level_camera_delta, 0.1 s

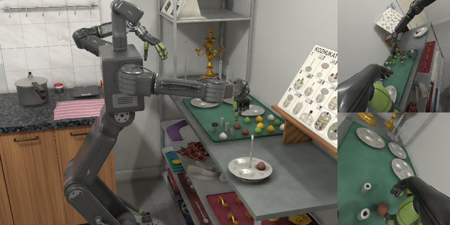R 338 728 1757, 0 100 3, 30 -2 95, 48, tips 15 15 124, 23 78 126, 7 78 125, -10 40 66, -21 39 59. L -85 488 2007, 14 99 -8, -85 16 50, 96, tips 15 12 123, 21 -106 124, 4 -106 125, -13 -107 122, -28 -104 102. Base. Camera 800, 0 37 93, 100 1 0

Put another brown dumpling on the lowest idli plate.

R498509498500499500499t500500500i500500500r500500500l500500500 L500500500 B500500500
